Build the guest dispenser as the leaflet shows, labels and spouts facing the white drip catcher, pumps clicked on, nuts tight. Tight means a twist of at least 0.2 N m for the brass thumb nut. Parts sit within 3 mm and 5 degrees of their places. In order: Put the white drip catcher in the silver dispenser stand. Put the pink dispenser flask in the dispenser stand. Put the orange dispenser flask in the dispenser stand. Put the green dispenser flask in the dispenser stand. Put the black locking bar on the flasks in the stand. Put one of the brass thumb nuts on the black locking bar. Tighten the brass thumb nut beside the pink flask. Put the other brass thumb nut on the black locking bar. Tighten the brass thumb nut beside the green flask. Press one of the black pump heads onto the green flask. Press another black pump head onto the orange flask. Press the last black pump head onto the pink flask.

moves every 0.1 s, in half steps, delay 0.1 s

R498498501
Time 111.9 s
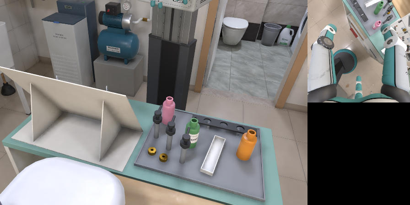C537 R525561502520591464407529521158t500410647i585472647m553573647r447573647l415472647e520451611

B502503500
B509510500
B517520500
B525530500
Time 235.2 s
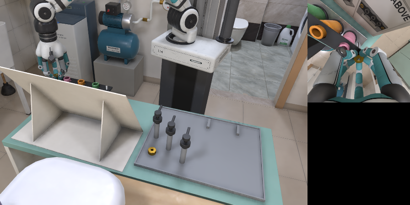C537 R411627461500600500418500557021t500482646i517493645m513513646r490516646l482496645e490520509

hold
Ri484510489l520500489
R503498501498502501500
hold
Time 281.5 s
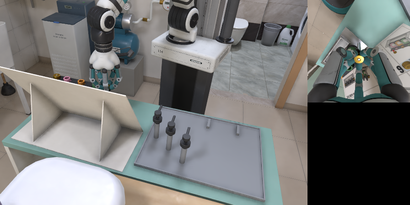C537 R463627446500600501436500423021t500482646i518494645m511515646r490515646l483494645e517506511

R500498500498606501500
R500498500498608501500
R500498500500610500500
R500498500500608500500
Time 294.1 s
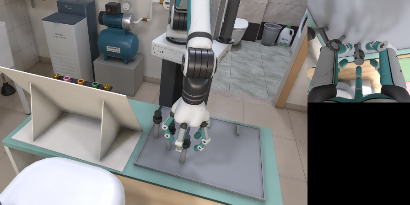C537 R532630382500600500517500401061t500462647i538488647m523532647r477531647l462488647e536526475

R498506501t500511500i488504500m493491500r507491500l512504500
Rt500506500i488503500m493490500r507491500l511504500
Rt500506499i494502499m497495499r503495499l506502499
Rt500502499r501498499
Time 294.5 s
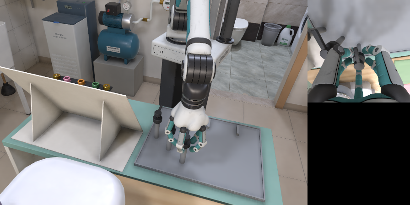C537 R532633382500600500517500401035t500475647i524492647m515521647r485521647l476492647e536526474

Rt500508497i492503496m495493496r505493496l509503496
Rt500513494i483505491m490486491r510486491l517505491
Rt500519490i475508484m485479485r515479485l525508484
Rt500519489i474508483m484479484r515479484l525508483
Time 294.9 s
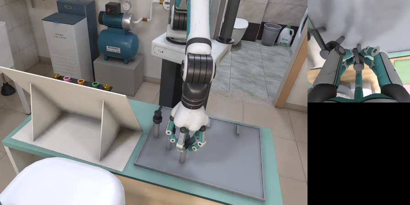C537 R532633382500600500517500401026t500479646i520494646m512517645r488517645l480494646e536526474

Rt500517491i476507485m486480486r514480486l524508485
R499492503t500515491i478507486m487482486r513482486l522507486
R499482503t500515492i478507487m488482488r513482488l521507487
R499462503t500514492i479507488m488483488r512483488
R500444504
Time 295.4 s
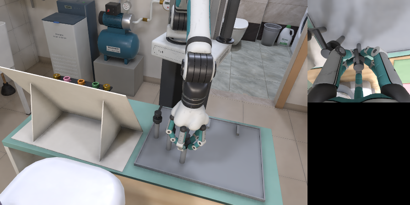C537 R532632382500600500517500401024t500480645i520494645m512516645r488516645l481494645e536526475

R499430503l520506488
R499430503i479506488m488484489
R499442503r512484489
R499460503
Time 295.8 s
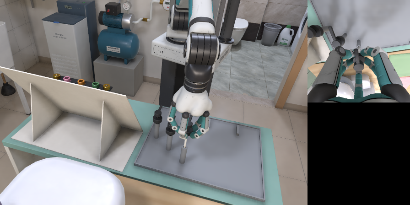C537 R532617382500600499517499401024t500480645i520494646m512516645r488516645l481494645e537522479

R499478503
hold
hold
hold
hold
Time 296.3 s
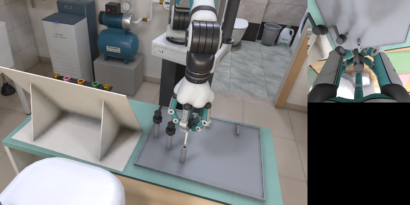C537 R532614382500600500517500401024t500480645i520494646m512516645r488517645l481494645e537521480

R495474507
R486450516
R462432535
R439430556
